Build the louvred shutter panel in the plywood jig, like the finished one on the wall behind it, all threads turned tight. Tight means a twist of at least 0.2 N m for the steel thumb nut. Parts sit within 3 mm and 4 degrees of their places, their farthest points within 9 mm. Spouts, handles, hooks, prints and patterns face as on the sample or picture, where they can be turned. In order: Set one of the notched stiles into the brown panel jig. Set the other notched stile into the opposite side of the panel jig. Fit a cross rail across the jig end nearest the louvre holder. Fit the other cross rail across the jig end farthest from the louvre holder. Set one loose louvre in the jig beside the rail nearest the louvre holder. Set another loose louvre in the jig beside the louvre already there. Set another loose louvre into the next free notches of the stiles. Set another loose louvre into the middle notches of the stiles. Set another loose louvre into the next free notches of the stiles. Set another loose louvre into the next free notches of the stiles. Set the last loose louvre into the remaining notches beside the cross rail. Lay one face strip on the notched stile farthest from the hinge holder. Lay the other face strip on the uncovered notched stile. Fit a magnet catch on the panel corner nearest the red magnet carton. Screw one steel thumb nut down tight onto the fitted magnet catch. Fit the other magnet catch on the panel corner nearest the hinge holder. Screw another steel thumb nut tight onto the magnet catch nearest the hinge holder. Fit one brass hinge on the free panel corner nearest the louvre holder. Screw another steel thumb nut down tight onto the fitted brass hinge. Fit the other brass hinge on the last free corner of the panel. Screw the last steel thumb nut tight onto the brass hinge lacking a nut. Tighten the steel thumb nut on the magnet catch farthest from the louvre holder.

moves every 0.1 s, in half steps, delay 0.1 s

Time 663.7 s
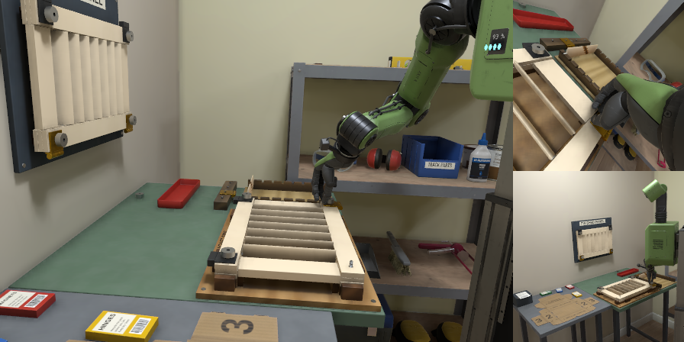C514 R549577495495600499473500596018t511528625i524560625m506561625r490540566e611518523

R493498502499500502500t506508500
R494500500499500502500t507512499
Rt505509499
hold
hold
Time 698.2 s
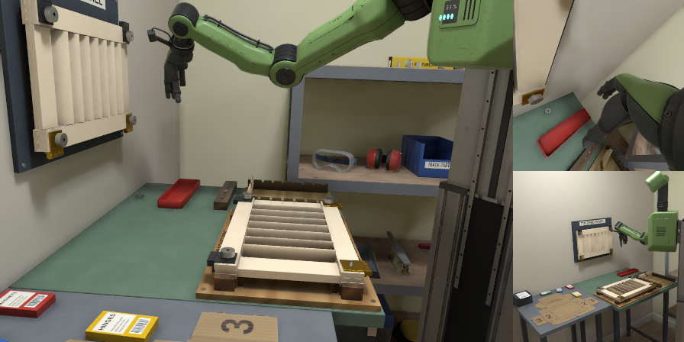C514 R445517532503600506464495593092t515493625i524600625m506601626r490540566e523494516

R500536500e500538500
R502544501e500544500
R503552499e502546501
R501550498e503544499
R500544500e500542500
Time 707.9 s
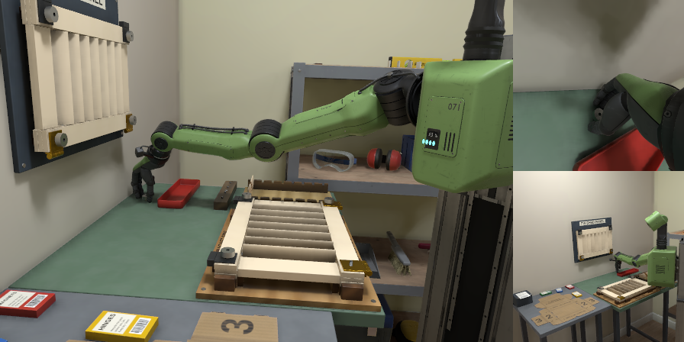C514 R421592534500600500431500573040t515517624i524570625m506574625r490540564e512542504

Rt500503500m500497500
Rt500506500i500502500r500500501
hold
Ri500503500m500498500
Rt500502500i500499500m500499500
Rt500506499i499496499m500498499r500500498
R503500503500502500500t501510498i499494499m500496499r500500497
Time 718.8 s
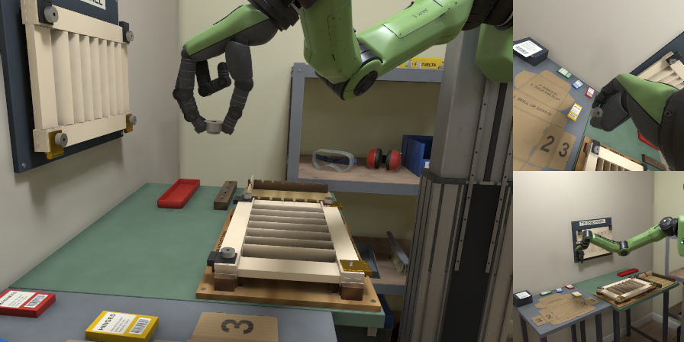C514 R488515367497600506401496514017t514529624i524560625m506562625r490543556e542495425

hold
hold
hold
R518516510503502503500
R538536520504502506500
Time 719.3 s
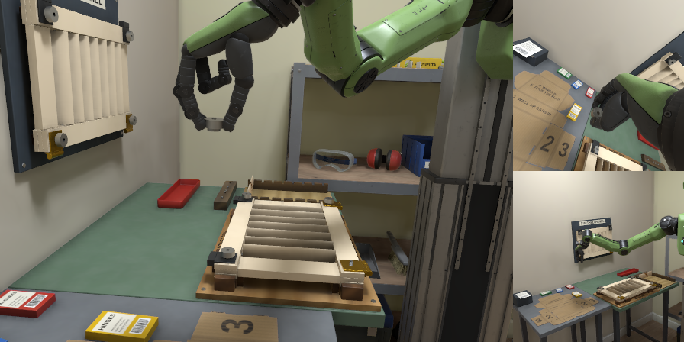C514 R489515367497600507401496514017t514529624i524560625m506562625r490543556e542495425

R553554530506502508500
R564564537506500508500
R571570542506494508500
R570570544504490508500
R569568545503486505500
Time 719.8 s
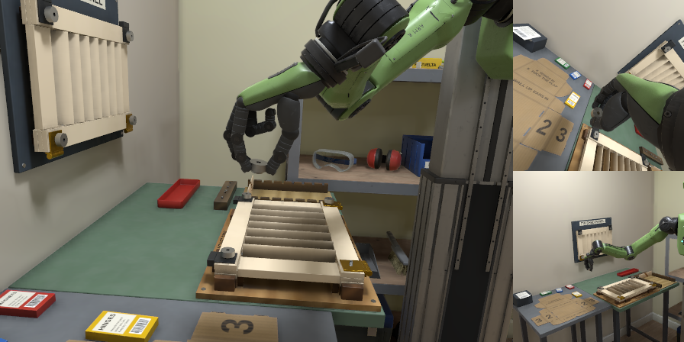C514 R505531377488599511402487512017t514529624i524560625m506562625r490543556e544506438

R569566545501482504500t502512497m500493497
R569566547499478502500
R569568547498476499500
R567568547497472495500
R566568549496470492500
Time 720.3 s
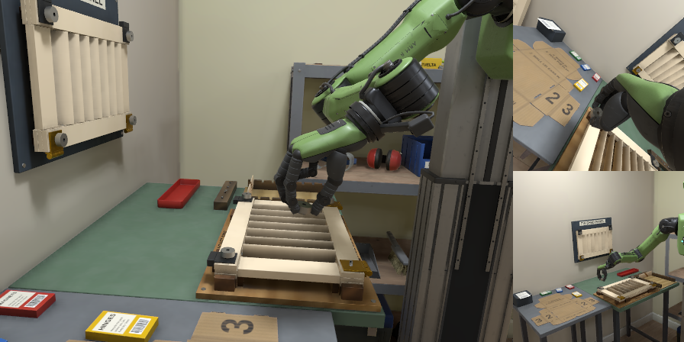C514 R523549390483598508402484492017t515529625i524560625m507562625r490543556e547514460

R568568549497470489500
R566566551498470487500
R562560549497472484500
R557552546497476484500
R546538534498482487500
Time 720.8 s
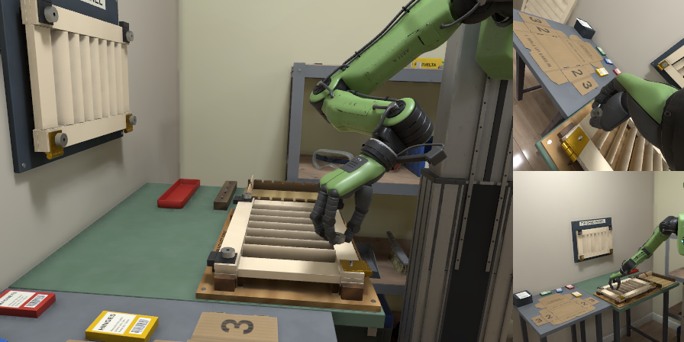C514 R540566403492600501406493466017t515529625i524560625m507562625r490543556e549513482

R533522521499488491500
R518510510499494496500
Rt500513497
hold
hold
hold
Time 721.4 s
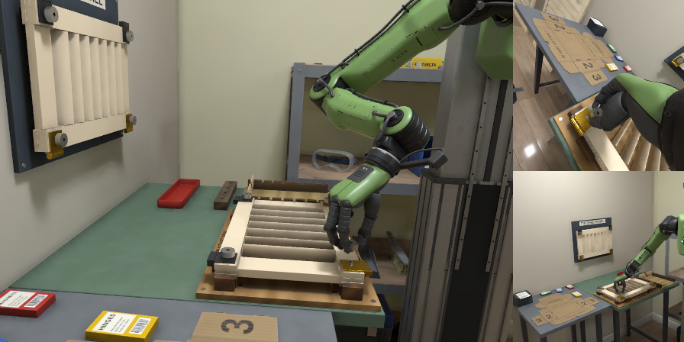C514 R546571407498600500409498459017t515529625i524560625m507562625r490543556e550510489

R501506498501498498500
R501510496
R502514494501498498500
R504516495501498496500
R503514497
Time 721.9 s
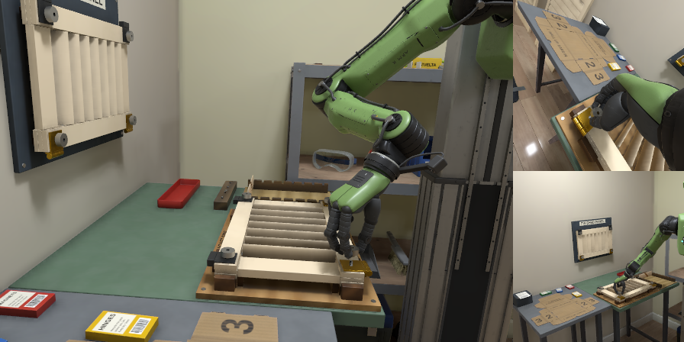C514 R546573406500600500410500457017t515529625i524560625m507562625r490543556e551512489

R500510500501498498500
R500510500
R500510500501498498500
R500508500
hold
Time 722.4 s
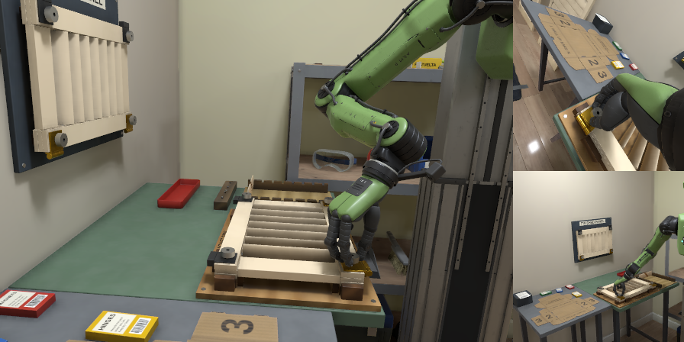C514 R547576406501600500410501456017t515529625i524560625m507562625r490543556e553514489

R500502500
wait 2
Rt499509497i499497499m500495498
R503498503500498500500t500503499i500499499m500498499
R506496506t500499500i500501500m500501500
R506496506500498500500t500497500i500501500m500501500
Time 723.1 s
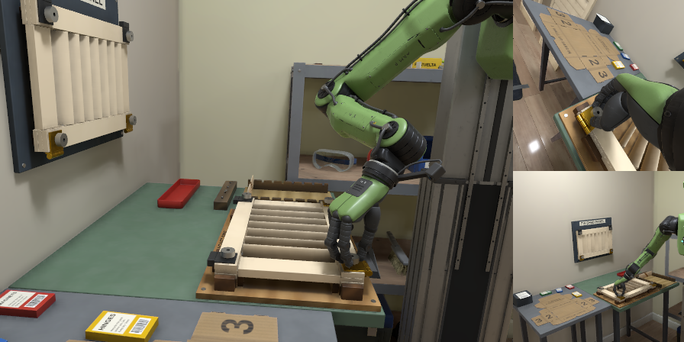C514 R547576406501600500411501455019t515529624i524562625m507564625r490543556e553514489

R508496507500498500500t500496500i500502500m500502500
R510496507501498498500t500495500i500503499m500503499
R510498507t500492500i499509499m500508499r500498504
R508498507t500494500i499508499m499507499r500499505
R503498509t500497500i498506499m499505499r500499505
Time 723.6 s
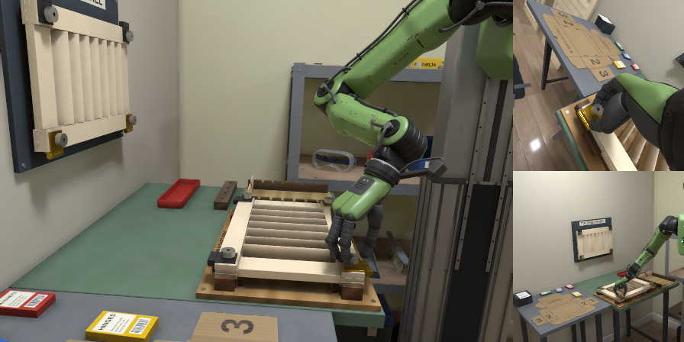C514 R549576408502600501411502454036t515522624i524572625m507573625r490542558e553513491

R498500512i499503500m499502500r500499505
R496500511m500498500r500499505
R496500511i500498500m500497501r500499504
R497498510i500497500
R499498510500502500500i500496500
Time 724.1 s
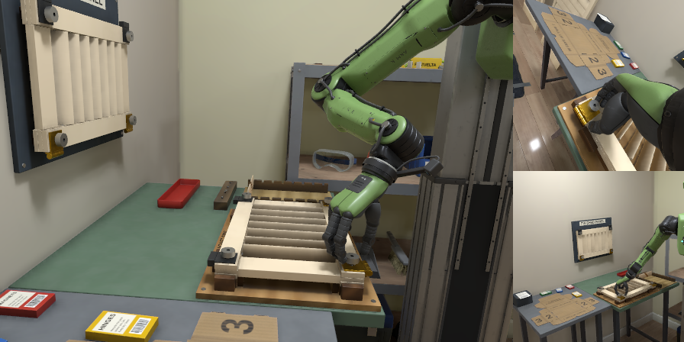C514 R548576411502600501411502454040t515520624i523577625m506574625r490541566e551510492

R501500511i500496500
R503500511i500495500
R502500513i500494500
R505500512501500498500
R510498509i500494499
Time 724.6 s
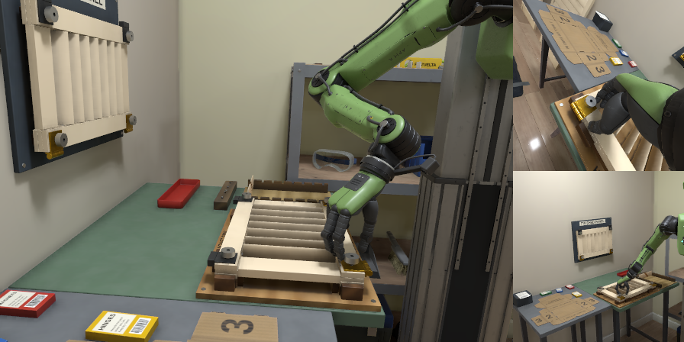C514 R548576414502600501411502455039t515520624i524575626m506574626r490540566e550507494

R511498506501498498500i500495499
R511500506
R513498504501498498500
R515498500501498498500
R515498499501498498500
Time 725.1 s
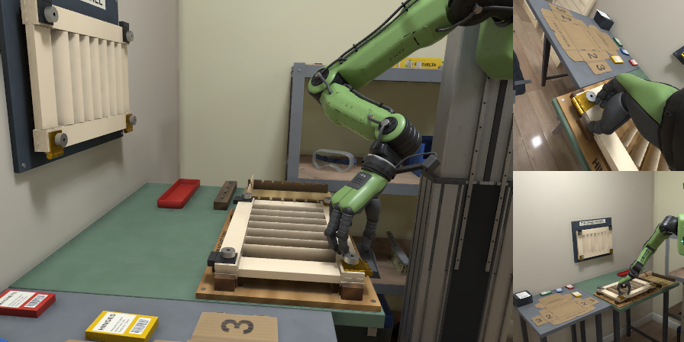C514 R550576416504600502411504454038t515520624i523572625m506574626r490540566e550506495

R514498496501498498500
R514498494501496498500
R513500492i501500500
R512500489501496498500i501502501
R510500489i502504501
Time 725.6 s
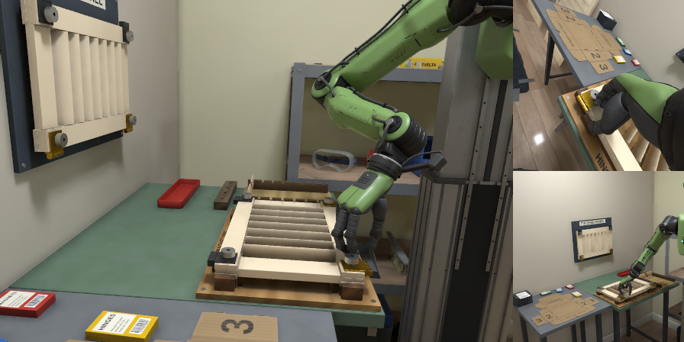C514 R553576415505600502412505453035t515520624i523568624m506574626r490540566e552508496

R509500486501496498500i502505501
R507502485i502506501
R506502487499496497500i502507501
R506502487i502508501
R505502485500496500500i501508501m501501500
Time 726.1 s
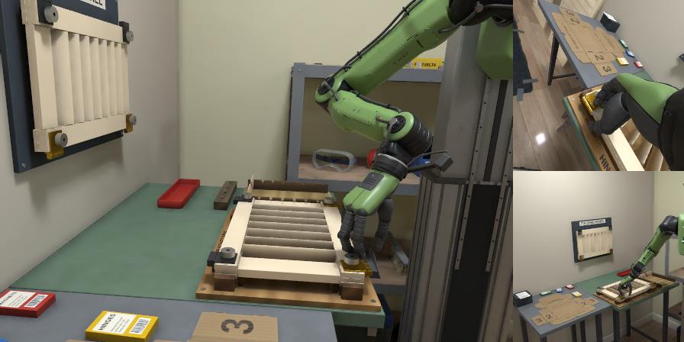C514 R555575413505600502413506450036t515520624i524570625m505572625r490540566e554511495

R506502483500496500500
R506502481m502505501
R506504481501496498500i500505500
R503506484m502508502
R503506484498496499500i499497500m502510503
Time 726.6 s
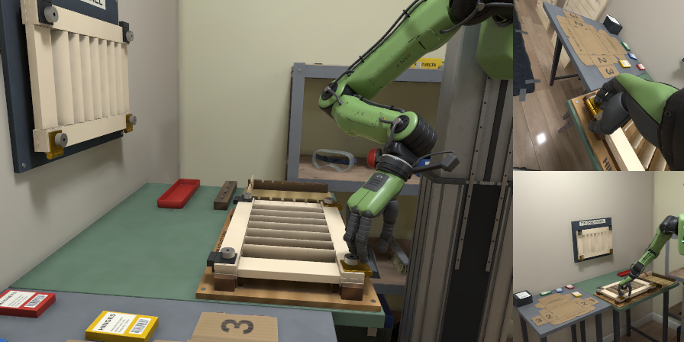C514 R557575410505600502414506449037t515520624i525578626m506567623r490540566e556514493

R503506484i499496500m502512503
R499506485i499496500m501513503
R495506488m501513503
R493508489m500514504
R491508489
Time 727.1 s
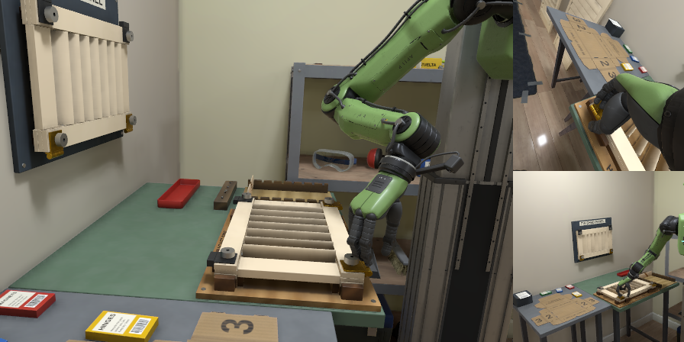C514 R557575406505600501415505447036t515520624i524574626m507570624r490540566e558516491

R490506491502502501500m500513503
R489506494m499509501
R489504496500504500500m499503500
R488500498499504502500m499499500
R490498497m499493499
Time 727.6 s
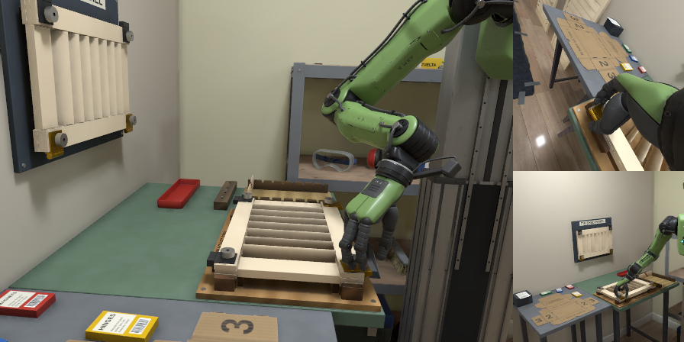C514 R554576404504600502414505449043t515520624i524574626m507583627r490540566e558518489

R490498499499502502500m499491498
R491500501m500492498
R492500506500504500500m500494499
R491500510m500494499
R490500511499504502500
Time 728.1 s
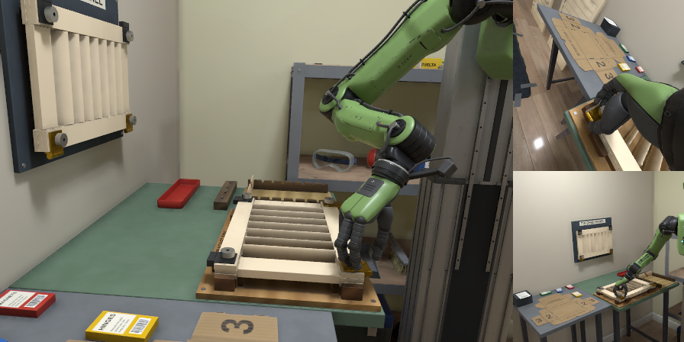C514 R552576404503600501413503451040t515520624i524574626m507576626r490540566e557517489

R491500514m499494498
R494500513
R494500513502502501500
R496500513502504501500m499494499
R498500512m499494499
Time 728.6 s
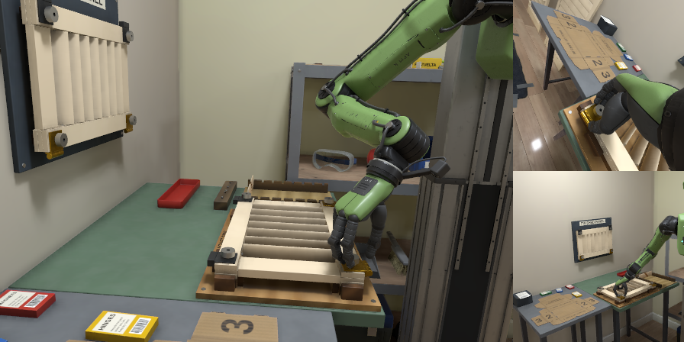C514 R549576407502600501412502452039t515520624i524574626m507575625r490540566e554514490

hold
R501498504500500500500m499494498
R501498503
Ri500499499
R500498506
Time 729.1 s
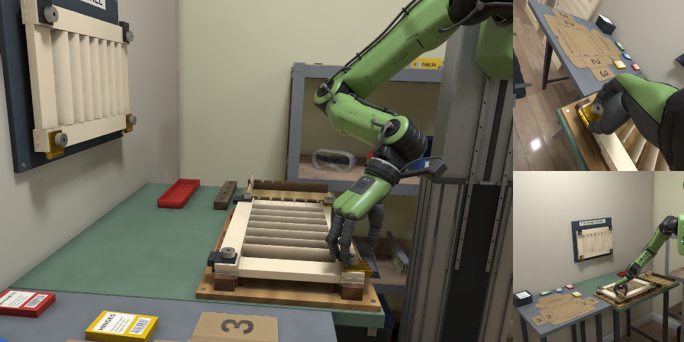C514 R549576408502600501412502453038t515520624i524574626m505573625r490540566e553513491

R497498516500502500500
R495498523i500498500
R496498526m501499500
R502500528i499495500m501503502
R509500524503502499500i499493499m501504501
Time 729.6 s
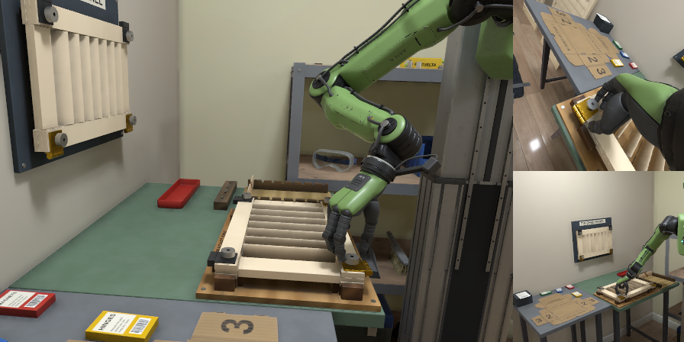C514 R548576412502600500411502454038t515520624i525578626m506569624r490540566e550508493

R517498518503500497500i499492499
R525498508501498496500m500502500
R526498498501496496500
R525498489501494496500
R523500482501492498500
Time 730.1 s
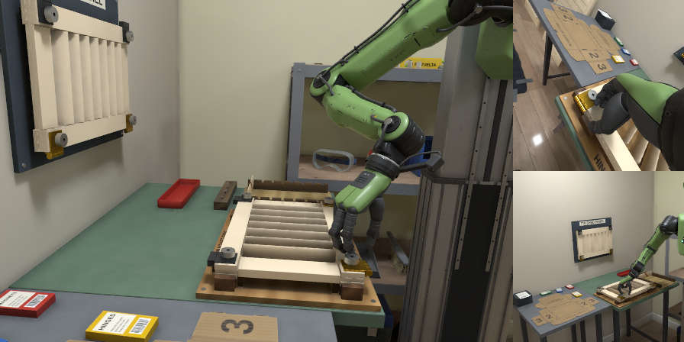C514 R552575415504600502412505453036t515520624i523569625m506573625r490540566e551508496

R518502476499492497500i501502500
R515500473499494497500i501504501
R512500476501494498500i501505501
R509502471i501505501
R505504470498496499500m502506502
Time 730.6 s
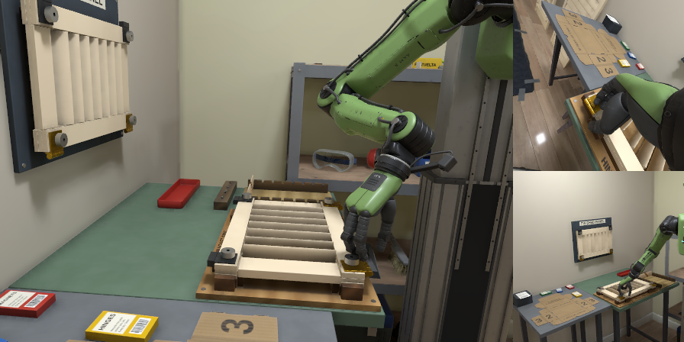C514 R556575411505600503414506449034t515520624i524572625m505568623r490540566e556513494

R499504470i500501500m502509503
R491506474m502511504
R483506482499502502500m501512504
R478506491499506502500m500512503
R475506500499506502500m500511502
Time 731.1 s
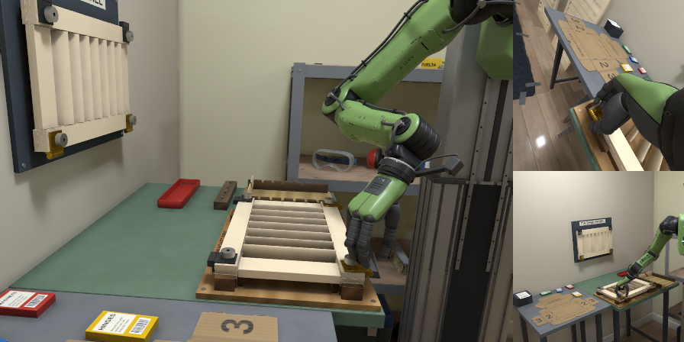C514 R555575404504600501414504448037t515521624i524573625m508573626r490540566e558518490

R477504512499506502500m499506501
R482500517499506502500m499498500
R487498521m499494499
R489500520501504503500m499494498
R489500522m500495498
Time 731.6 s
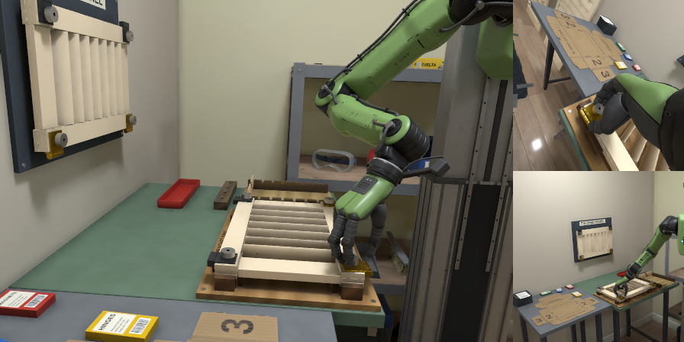C514 R550576408502600500412502453041t515520624i524575625m506577627r490540566e554514491

R492500525i499498500m500496499
R495500528500502500500i499496500m500499500
R502500528501502498500
R509500524i499493499
R518498516501498496500i499494499
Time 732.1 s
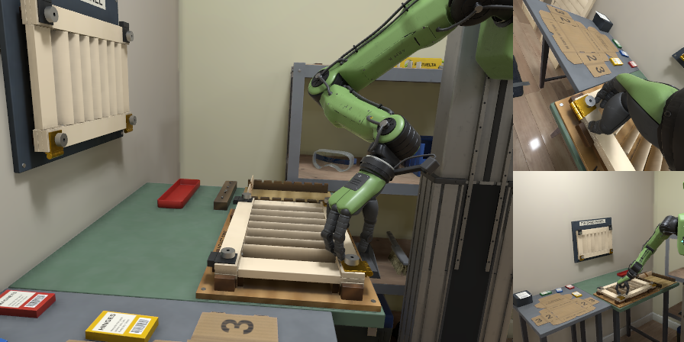C514 R548576414502600501411502454039t515520624i524575626m506573625r490540566e550507494

R523498507501498496500
R524500497501496496500
R522500490501494496500
R520500483501494498500i501501500
R517500478501494498500
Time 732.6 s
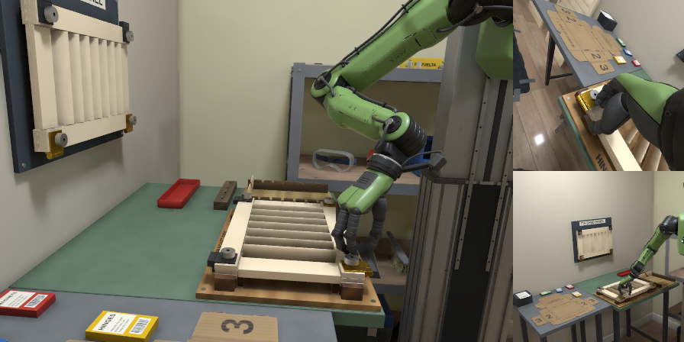C514 R554575415505600502413505452036t515520624i522569625m506573625r490540566e552508496

R514500475501494498500i501504501
R512502476501494498500i501505501
R509502473498494499500
R505502470m502506502
R499504470
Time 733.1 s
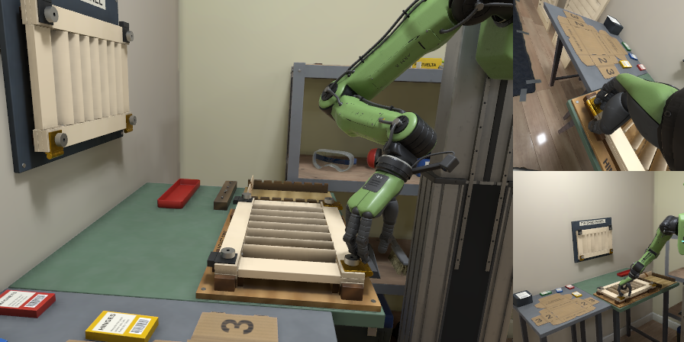C514 R557575409505600502415506448035t515520624i524573625m505567623r490540566e557515493

R490506474499500502500m502510503
R483506482499502502500m501511503
R478506491499504502500m501512503
R474506502499506502500m500511503
R475506511499508502500m499508502
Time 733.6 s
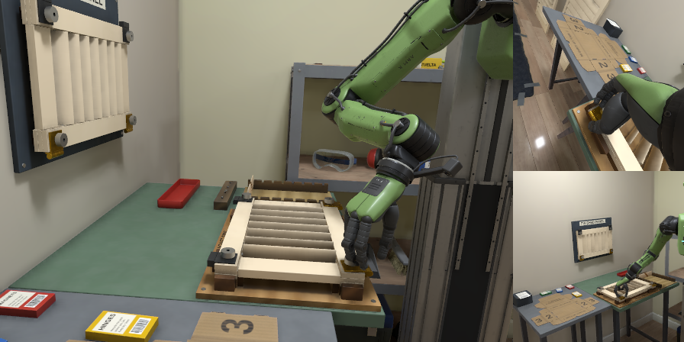C514 R554575404504600501414504449039t515520624i524573625m508576626r490540566e558518489

R480502517499506502500m499501500
R486500519501504503500m499495499
R493498517m499494498
Rm500495499
Ri499498500m500496499
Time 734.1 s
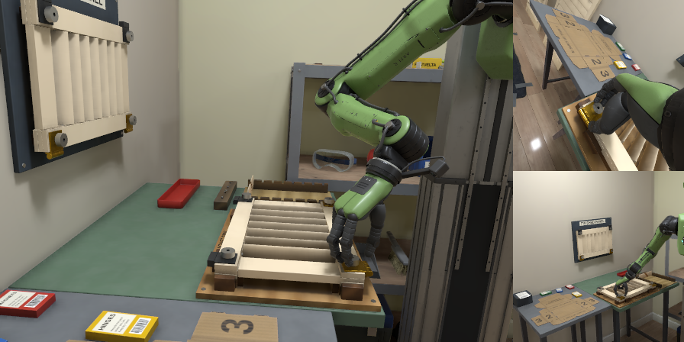C514 R549576408502600501412502453041t515520624i524575626m506577626r490540566e554513491

R499500502m500496499
Ri499497500m500496499
R501500504500502500500m500496499
R499500508i499496499m500496499
R496500511m500496499
R498500514
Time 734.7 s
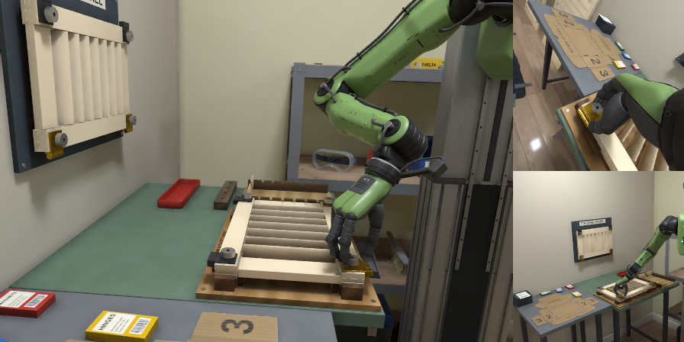C514 R549576408502600501412502453039t515520624i524575626m506574625r490540566e553512491

R498500514500502500500i499495499
R498500514i499493499m500501501
R500500515i499492499m500502501
R502500513i499492499
R506498513i499491499
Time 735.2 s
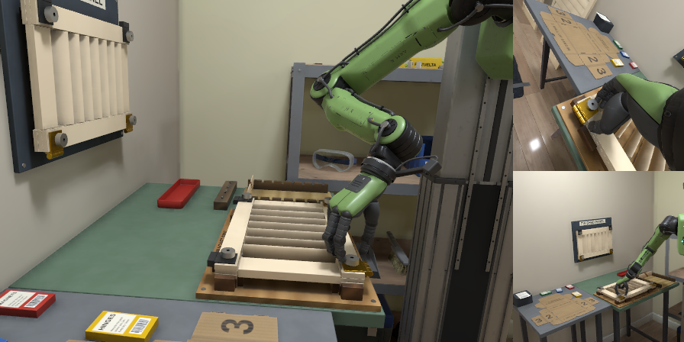C514 R548576411502600501411502454039t515520624i524576625m506572625r490540566e551509493

R509498511501500498500
R509498511
R508498509i500492499
R511498506501498498500
R512500502i500497499
